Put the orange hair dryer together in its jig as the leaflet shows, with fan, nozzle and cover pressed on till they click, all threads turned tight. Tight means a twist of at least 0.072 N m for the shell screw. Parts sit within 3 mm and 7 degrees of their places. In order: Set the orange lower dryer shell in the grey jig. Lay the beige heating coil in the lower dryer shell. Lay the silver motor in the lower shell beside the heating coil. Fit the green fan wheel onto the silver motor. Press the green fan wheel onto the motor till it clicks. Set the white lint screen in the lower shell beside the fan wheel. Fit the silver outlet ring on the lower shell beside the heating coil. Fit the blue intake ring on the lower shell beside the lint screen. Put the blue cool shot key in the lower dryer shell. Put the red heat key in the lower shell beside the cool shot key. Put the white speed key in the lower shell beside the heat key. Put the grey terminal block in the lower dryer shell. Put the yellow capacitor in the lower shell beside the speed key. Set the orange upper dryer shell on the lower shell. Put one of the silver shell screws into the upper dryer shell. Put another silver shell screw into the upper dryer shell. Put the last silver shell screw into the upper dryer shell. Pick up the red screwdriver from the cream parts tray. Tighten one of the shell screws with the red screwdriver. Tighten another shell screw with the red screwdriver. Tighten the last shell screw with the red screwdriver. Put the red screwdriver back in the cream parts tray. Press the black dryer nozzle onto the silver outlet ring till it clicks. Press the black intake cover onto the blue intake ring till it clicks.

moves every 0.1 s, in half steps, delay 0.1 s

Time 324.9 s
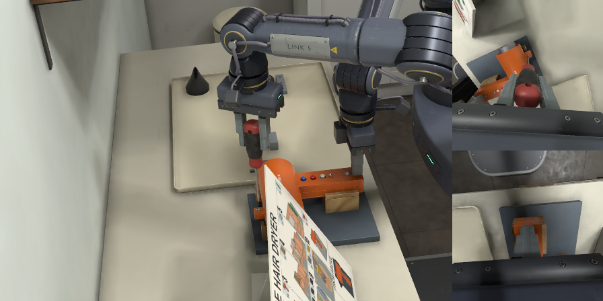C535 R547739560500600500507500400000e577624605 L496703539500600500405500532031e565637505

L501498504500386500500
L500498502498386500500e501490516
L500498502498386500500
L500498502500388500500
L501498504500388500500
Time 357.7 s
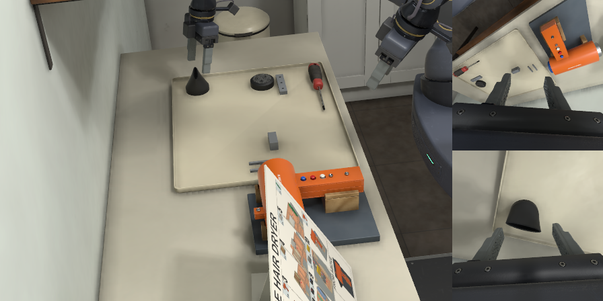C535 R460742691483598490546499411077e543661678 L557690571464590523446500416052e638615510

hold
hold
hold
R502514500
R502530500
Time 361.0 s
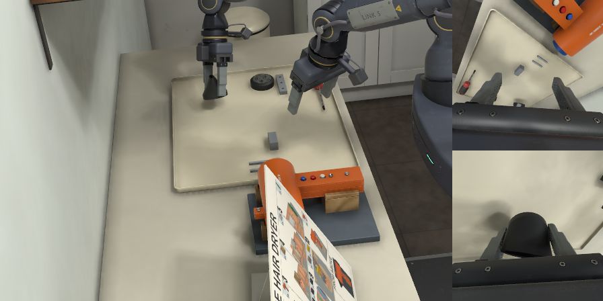C535 R472748660494588453550462422063e546661683 L522710583480594529418500443080e586618515

R546476407463492489500 L435534522498522498500
R545476411465492489500 L452524516498516500500
R547476411465492491500 L468516511498510500500
R548474408465492491500 L484508503
R545474413465492491500
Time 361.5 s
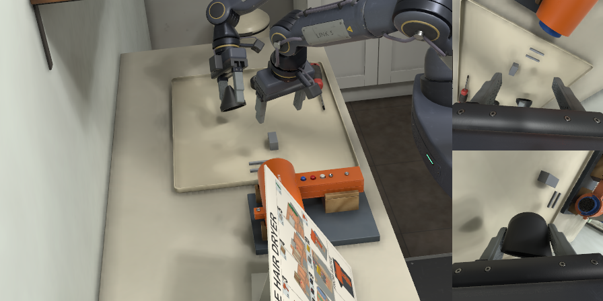C535 R484742636505568427550435443063e548661686 L508717588486595529410500456080e568628520

R545474411465492491500 L502498500500500502500
R543476413465492491500
R545476413465492491500
R547474411465492491500
R544472415467492490500
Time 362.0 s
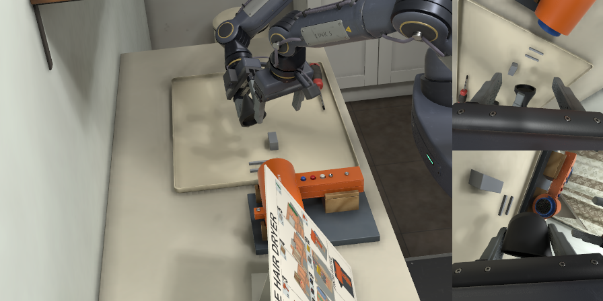C535 R496735612516541410547417470063e547667688 L508717588485595529410500456080e567629520

R544472415465492491500
R541476422468492492500
R537478431472494494500
R530482447478496494500
R521488463485498495500
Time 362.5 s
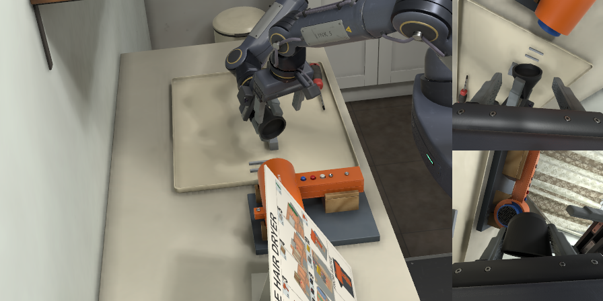C535 R506729592525513404541409499063e544677688 L508717588485595529410500456080e567629520

R511494483
hold
R502498500
hold
L502500500
L499514504
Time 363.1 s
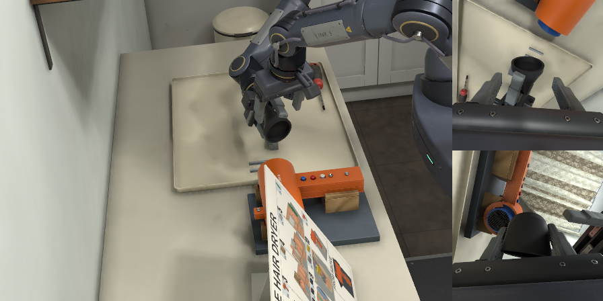C535 R508728589525508404540408503063e543680687 L508717588485595529410500456080e567629520

L498530511
L497538513
L497540513
L496536511
L498528509500502502500
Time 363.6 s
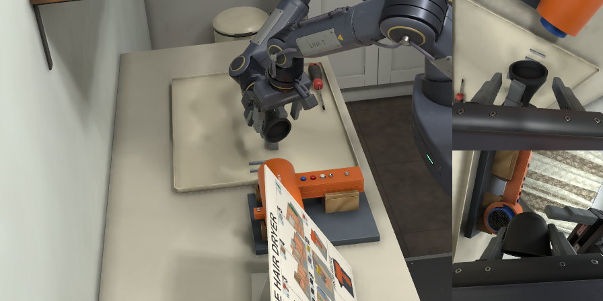C535 R508728589525508404540408503063e543680687 L507726591486595529410500456080e563632523

L499514504
hold
hold
L502498500500500500472
hold
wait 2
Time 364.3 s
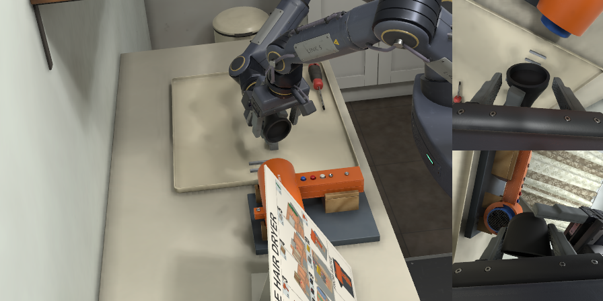C535 R508728589525508404540408503063e543680687 L506729592485594529410499457080e560634524

hold
hold
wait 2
R502498500500498500511
hold
hold
